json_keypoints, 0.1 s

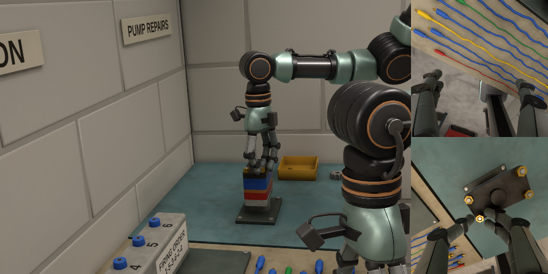R 486 -388 140, 0 0 -100, -78 -62 0, 17, tips 0 -17 146, 12 16 147, -12 16 147. L 545 237 162, 0 0 -100, 0 -100 0, 126, tips 0 75 145, 12 -74 147, -12 -74 147. Base. Camera 789 687 521, -15 -95 -26, -98 18 -8
{"right": {"points": [486.7, -388.2, 260.0, 500.5, -376.3, 140.0, 472.0, -399.1, 140.0], "thumb": [0.0, -17.5, 145.6], "index": [11.5, 16.2, 146.7], "middle": [-11.5, 16.3, 147.0]}, "left": {"points": [545.4, 236.8, 282.4, 545.2, 164.0, 162.3, 545.2, 310.1, 162.6], "thumb": [0.0, 75.1, 145.4], "index": [11.5, -74.1, 146.5], "middle": [-11.5, -74.1, 146.5]}, "base": [0.0, 0.0, 0.000]}

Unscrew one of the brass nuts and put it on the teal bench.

{"right": {"points": [486.6, -388.1, 260.1, 497.1, -378.8, 140.1, 475.2, -396.5, 140.1], "thumb": [0.0, -13.0, 145.5], "index": [11.5, 11.7, 146.7], "middle": [-11.5, 10.8, 147.0]}, "left": {"points": [545.4, 236.5, 282.5, 545.1, 163.8, 162.3, 545.1, 309.9, 162.7]}, "base": [0.2, 0.1, 0.000]}
